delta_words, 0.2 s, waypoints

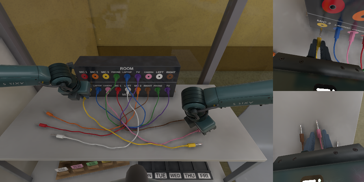R 257 450 300, 46 87 16, 33 0 -94, 23. L -240 420 444, 0 88 47, 100 0 -1, 13. Base. Head 0 41. Camera 1282, 0 66 75, 100 0 0

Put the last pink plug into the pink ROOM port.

R down 6 tipaway 0 L away 5 tipaway 0 close 13 B500500500
